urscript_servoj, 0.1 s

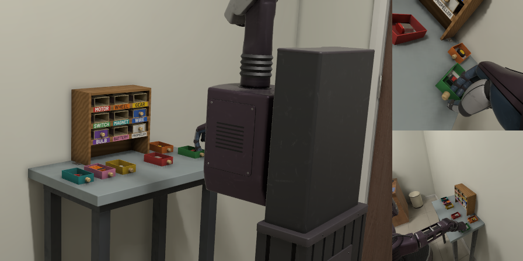R joints 115 83 -127 95 84 -36 11, 499 -428 871, 9 1 -100, 99 7 9, 12, tips 12 27 104, 20 51 106, 5 52 105, -8 34 56, -18 33 49. Torso joints 577. Base. Camera -572 975 1297, 61 -77 -20, -78 -63 5
servoj([2.0033, 1.4491, -2.2189, 1.6562, 1.4701, -0.6216, 0.1958])
rq_move(218)
set_thumb([0.012, 0.027, 0.104])
set_index([0.020, 0.051, 0.106])
set_middle([0.005, 0.052, 0.105])
set_ring([-0.008, 0.034, 0.056])
set_little([-0.018, 0.033, 0.049])
set_torso([0.577])
set_base([0.000, 0.000, 0.0000])

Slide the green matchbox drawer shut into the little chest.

servoj([1.9824, 1.4423, -2.2250, 1.6498, 1.4632, -0.5938, 0.2030])
set_ring([-0.008, 0.034, 0.055])
set_base([0.000, 0.000, -0.0001])
